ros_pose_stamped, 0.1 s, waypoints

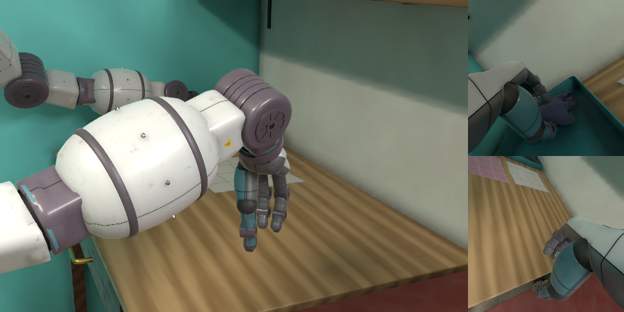R 593 -359 150, -1 0 -100, 64 77 -1, 61, tips 21 17 153, 30 99 154, 6 99 154. L 873 599 47, 53 10 -84, -84 -6 -54, 47, tips 21 -24 153, 30 -91 154, 6 -92 154. Base. Camera 288 -1158 543, 30 91 -30, 95 -31 1
right_pose: {position: {x: 0.5934, y: -0.3586, z: 0.1499}, orientation: {x: -0.340, y: -0.941, z: 0.003, w: 0.002}}
right_gripper: {position: 0.0614}
right_thumb: {thumb_x: 0.0213, thumb_y: 0.0173, thumb_z: 0.1530}
right_index: {index_x: 0.0298, index_y: 0.0990, index_z: 0.1543}
right_middle: {middle_x: 0.0057, middle_y: 0.0993, middle_z: 0.1543}
left_pose: {position: {x: 0.8728, y: 0.5992, z: 0.0472}, orientation: {x: -0.707, y: 0.649, z: -0.171, w: 0.224}}
left_gripper: {position: 0.0465}
left_thumb: {thumb_x: 0.0215, thumb_y: -0.0243, thumb_z: 0.1533}
left_index: {index_x: 0.0298, index_y: -0.0909, index_z: 0.1542}
left_middle: {middle_x: 0.0058, middle_y: -0.0917, middle_z: 0.1541}
base: {forward: 0.0000, left: 0.0000, turn_left: 0.000}

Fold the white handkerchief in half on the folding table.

right_pose: {position: {x: 0.5935, y: -0.3586, z: 0.1497}, orientation: {x: -0.338, y: -0.941, z: 0.004, w: 0.000}}
right_gripper: {position: 0.0617}
right_thumb: {thumb_x: 0.0214, thumb_y: 0.0173, thumb_z: 0.1530}
right_index: {index_x: 0.0297, index_y: 0.0989, index_z: 0.1543}
right_middle: {middle_x: 0.0057, middle_y: 0.0991, middle_z: 0.1542}
left_pose: {position: {x: 0.8719, y: 0.5993, z: 0.0480}, orientation: {x: -0.708, y: 0.649, z: -0.170, w: 0.219}}
left_gripper: {position: 0.0471}
left_thumb: {thumb_x: 0.0210, thumb_y: -0.0244, thumb_z: 0.1533}
left_index: {index_x: 0.0298, index_y: -0.0908, index_z: 0.1542}
left_middle: {middle_x: 0.0057, middle_y: -0.0921, middle_z: 0.1541}
base: {forward: 0.0000, left: -0.0001, turn_left: 0.000}
